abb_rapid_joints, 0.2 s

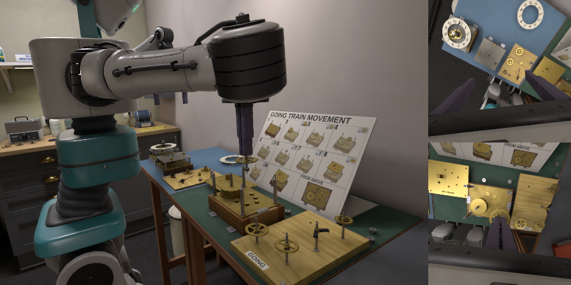R joints 84 66 -69 126 97 -104 60, 356 -277 202, 0 -1 -100, 0 -100 1, 3. L joints 117 57 -86 117 -64 107 -78, 353 239 316, 0 0 -100, 61 -79 0, 128. Torso joints 389. Base. Camera 1 -772 357, 46 86 -21, 87 -49 -7
T_ROB_R: MoveAbsJ [83.9,66.0,-69.0,125.5,96.8,-104.3,59.8], vmax, fine, tool0;
T_ROB_R: g_MoveTo 3.4;
T_ROB_L: MoveAbsJ [117.5,56.7,-85.8,117.1,-63.6,106.6,-77.7], vmax, fine, tool0;
T_ROB_L: g_MoveTo 128.0;
Set_torso [389.3];
Set_base [0.0,0.0,0.0];

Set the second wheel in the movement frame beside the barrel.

T_ROB_R: MoveAbsJ [83.1,62.3,-71.7,128.1,95.2,-101.4,65.8], vmax, fine, tool0;
T_ROB_R: g_MoveTo 0.0;
T_ROB_L: MoveAbsJ [118.4,56.6,-86.8,117.1,-63.3,106.2,-77.9], vmax, fine, tool0;
